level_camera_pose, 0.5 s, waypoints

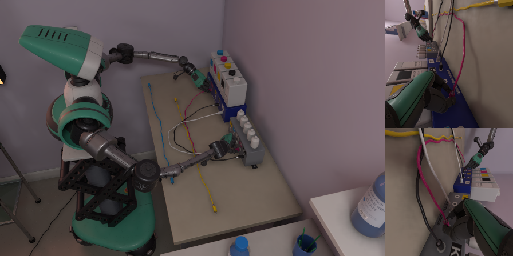R 201 1089 962, 71 69 17, -24 0 97, 1, tips 16 36 124, 16 59 125, 7 45 62, -10 43 56, -22 42 51. L 88 1087 1436, 70 70 16, -21 -1 98, 1, tips 18 -36 124, 16 -59 126, 7 -45 62, -10 -43 56, -22 -42 51. Base. Camera 1138, 0 70 71, 100 1 0
R550772491571569517476500597001t500500500i500500500m500500500r500500500l500500500 L522772609570570516479499598001t500500500i500500500m500500500r500500500l500500500 B500500500

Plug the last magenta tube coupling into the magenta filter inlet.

R553772491571568517477501597000t503529487i506471486 L526772611570569517478499598001t501471487i506531485m500500501r500500501 B500499500
